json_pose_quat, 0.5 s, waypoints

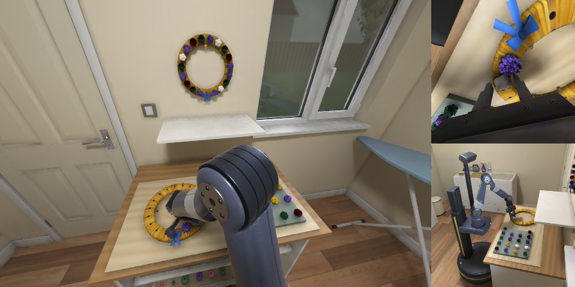R 427 162 66, 29 -18 -94, 53 85 0, 47. Base. Head -10 30. Camera 30 138 691, 85 -15 -50, -17 -98 0
{"arm": {"position": [0.427, 0.162, 0.066], "rotation": [0.164, 0.270, 0.947, -0.049], "gripper": 0.047}, "base": [0.000, 0.000, 0.000], "head": [-0.175, 0.524]}

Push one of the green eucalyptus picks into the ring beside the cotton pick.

{"arm": {"position": [0.422, 0.120, 0.115], "rotation": [0.165, 0.251, 0.953, -0.047]}}
